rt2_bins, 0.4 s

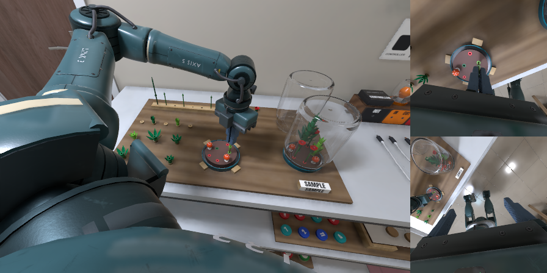R 408 -85 1274, 0 0 -100, 0 -100 0, 110. L 405 282 915, 0 0 -100, -5 -100 0, 4. Base. Head 47 44. Camera 85 60 1296, 49 52 -70, 73 -69 0

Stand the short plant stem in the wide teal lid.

0 128 128 128 128 128 128 0 128 128 120 128 128 128 243 128 128 128 128 128
